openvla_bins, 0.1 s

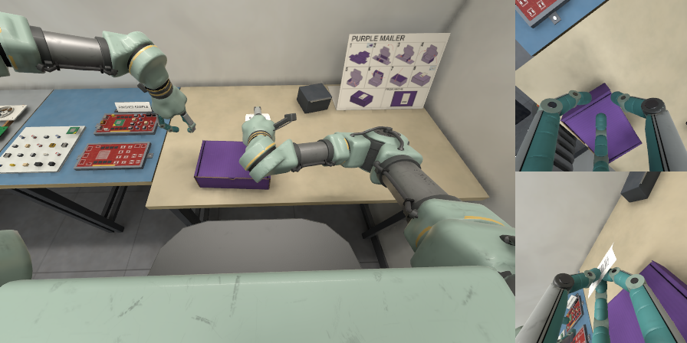R -2 -155 586, -5 -55 83, 2 83 56, 0, tips 0 -8 146, 6 3 146, -5 3 146. L -240 -150 624, 0 36 93, 4 -93 36, 34, tips 0 25 147, 21 -13 146, -22 -12 147. Base. Head -2 57. Camera 631, 0 -53 -85

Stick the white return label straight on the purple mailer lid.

115 144 132 128 130 130 0 128 128 128 128 128 128 128 128 128 128 128 128 128 128 128 62 128 128 128 128 128 128 128 128 128 128 128 128 128 128
